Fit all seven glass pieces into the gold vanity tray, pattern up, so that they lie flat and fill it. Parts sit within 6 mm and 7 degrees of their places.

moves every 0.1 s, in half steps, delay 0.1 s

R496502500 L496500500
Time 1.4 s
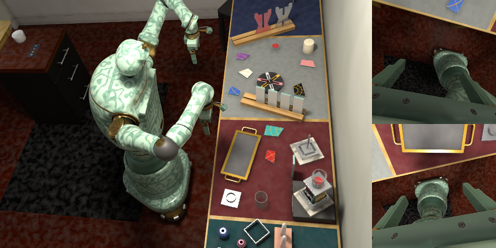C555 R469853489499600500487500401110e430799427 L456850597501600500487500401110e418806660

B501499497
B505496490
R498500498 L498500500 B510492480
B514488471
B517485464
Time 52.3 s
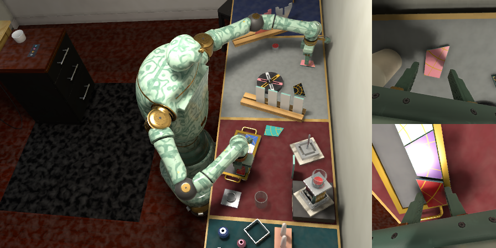C555 R500906455500600500593500464042e443855411 L604902617500600500463500407059e533837629

R500508500
R500508500
hold
R498500501
hold
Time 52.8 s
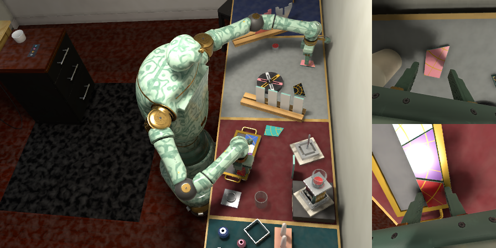C555 R500908455500600500593500464042e443856411 L604902617500600500463500407059e533837629

hold
R500498500500500500510 L498518501
R500498500500500500507 L498536501
L500536500
R498498501 L499526498
hold
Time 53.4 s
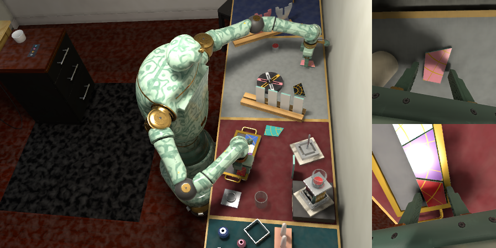C555 R500908455500600500593500464049e443856411 L604908617500600500463500407059e533840628

L498502501
hold
L498500501500500500478
hold
L500498500
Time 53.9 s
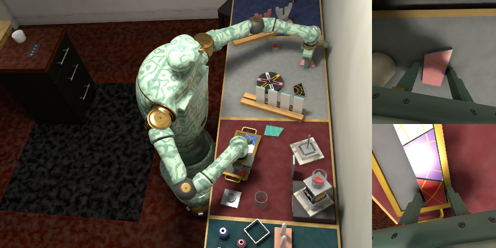C555 R500908455500600500593500464049e443856411 L604910617500600500463500407043e533841628

hold
L500498500500500500493
R500498500 L498498501500500500504
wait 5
R502480499 L499476498
R505460496500494500500 L499448496
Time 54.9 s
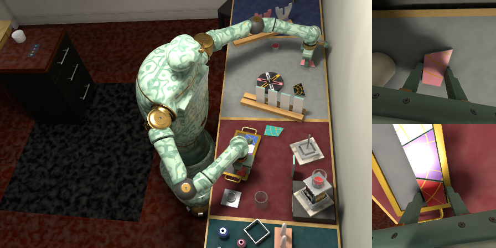C555 R500907455500600500593500464049e443856411 L603910617500600500463500407043e533841628

R512450490500472500500 L494418493500504500500e493460519
R519450486500446500500 L488396489498510501500e492452521
R523456485500428500500 L481386478498522501500
R525464484498418501500 L471386467501532502500
R526470482498414501500 L459396452501536502500
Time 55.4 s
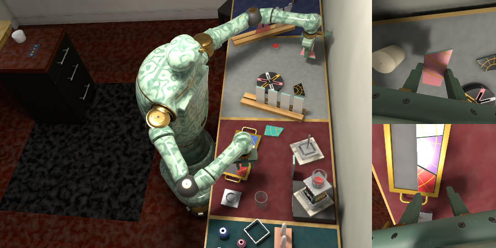C555 R505895452500600500600500508049e446847410 L600884613501600500452500412043e531831633

R528470481499412498500 L448408438501540502500
R528472481499414498500 L437426427499540502500
R530476481499416498500 L428442417499540502500
R530478481500420500500 L424460412499540502500
R528480481500428500500 L421476407499542502500
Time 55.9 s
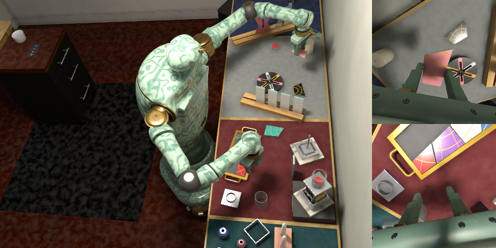C555 R513888446500600500563500578049e451836410 L584864594501600500424501435043e527824637

R525484484499448498500 L418488405499542502500
R519486488499466498500 L416494404499540502500
R510492493500484500500 L416498404499540502500
L416500406498542501500
L416500404498542501500
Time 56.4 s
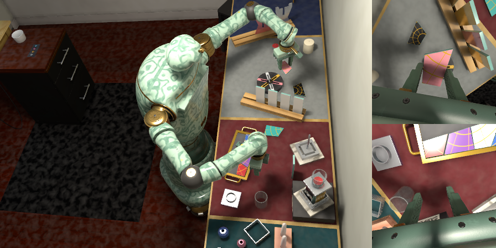C555 R519884443500600500531500595049e454831411 L562862568500600500405500469043e530821633

L416498404499540502500e531482441
L418498403499540502500
L418500405499540502500
L416498404498542501500
L416500404498542501500
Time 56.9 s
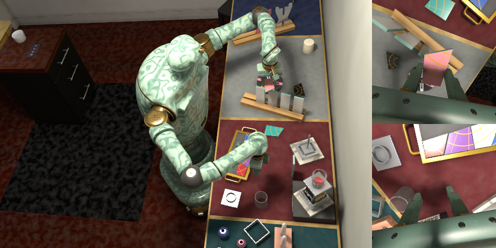C555 R519885443500600500531500595049e454831411 L540862543500600500400500506043e538818617

L416504404499538502500
L418508405499534502500
L419520407498524501500
L419536409498512501500e500520387
L425554416e496540395
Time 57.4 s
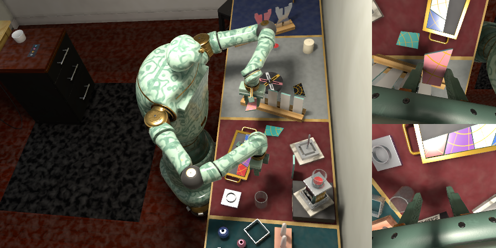C555 R519885443500600500531500595049e454831411 L518865517500600501406500535043e543815588

L434572425
L445590441
L456602457
L471604471
L482594482
